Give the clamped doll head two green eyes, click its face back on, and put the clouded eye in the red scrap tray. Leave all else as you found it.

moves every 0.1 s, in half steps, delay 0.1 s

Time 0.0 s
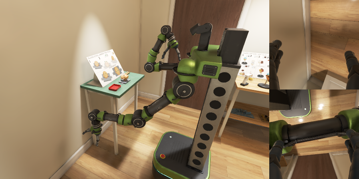C527 R580579551500600500412500547126t500425646i512574647m488574647e539605571 L413724458453588506577545455126t500575645i512426647m488426647e511662447

R503500499 L502498501
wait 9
R502496501 L501496498
R502490501e502494501 L501490498e497490501
R502482501e502486501 L501480498e497482501
R504474500e502478501 L502470501e497470501
R504466500e502470501 L502462501e497460501
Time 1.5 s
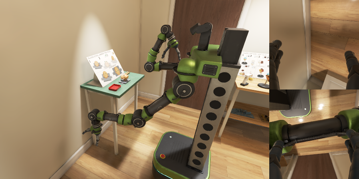C527 R579577552500600500412500547126t500425646i512574647m488574647e539602571 L413722458453588506577545455126t500575645i512426647m488426647e511660447

R504456500e502460501 L502454501e497452501
R503448499e500452500 L503446499e497448501
R503440499e500442500 L503438499e499446502
R503438499e500440500 L503436499e499446502
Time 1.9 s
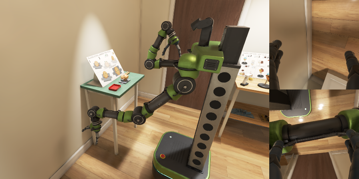C527 R580568551500600500412500547126t500425646i512574647m488574647e539593571 L413713458453588507577545455126t500575645i512426647m488426647e511651447

R502442501e500446500 L503440499e497446501
R502444501e500448500 L502442501e497446501
R502446501e500450500 L502446501e497446501
R503450499e502454501 L502448501e497446501
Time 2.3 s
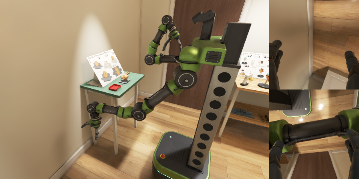C527 R579559552500600500412500547126t500425646i512574647m488574647e539583571 L413704458453588506577545455126t500575645i512426647m488426647e511642447

R503450499e502454501 L502448501e497446501
R503452499e502456501 L503450499e497446501
R504448500e502452501 L501446498e497446501
R504450500e502454501 L501448498e497446501
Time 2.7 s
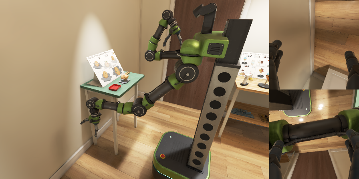C527 R579549551500600500412500547126t500425646i512574647m488574647e539574571 L413694458453588506577545455126t500575645i512426647m488426647e511634447

R504446500e500450500 L500444500e497446501
R502448501e500452500 L502446501e497446501
R502448501e500454500 L502446501e497446501
R503450499e500456500 L502450501e497446501
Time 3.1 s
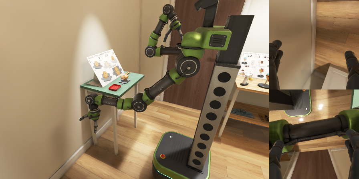C527 R580541552500600500412500547126t500425646i512574647m488574647e539565571 L413686458453588507577545455126t500575645i512426647m488426647e511625447

R503452499e500456500 L503450499e497446501
R503448499e500452500 L503446499e497446501
R503448499e502454501 L503446499e497446501
R504446500e502450501 L502446501e497446501
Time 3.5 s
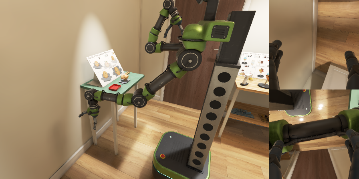C527 R579532551500600500412500547126t500425646i512574647m488574647e539556571 L413677458453588506577545455126t500575645i512426647m488426647e511616446

R504450500e502454501 L502448501e497446501
R504448502e502454501 L502446501e497446501
R502452501e502456501 L503448499e497446501
R503450499e502456501 L503448499e497446501
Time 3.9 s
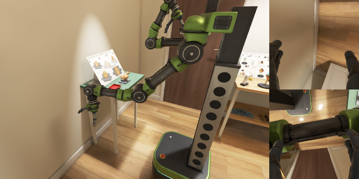C527 R580523552500600500412500547126t500425646i512574647m488574647e539547571 L413668458453588507577545455126t500575645i512426647m488426647e511607447

R503448499e500452500 L503446499e497446501
R503448499e500452500 L503448499e497446501
R504448500e502452501 L502446501e496446503
R504450500e502454501 L502448501e496446503
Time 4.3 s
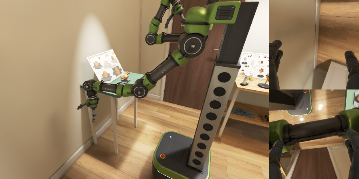C527 R579515551500600500412500547126t500425646i512574647m488574647e539539571 L413660458453588507577545455126t500575645i512426647m488426647e511598446

R504452500e502456501 L502450501e496446503
R502450501e502456501 L503448499e497446501
R502450501e502454501 L503448499e497446501
R503452499e502458501 L503450499e497446501
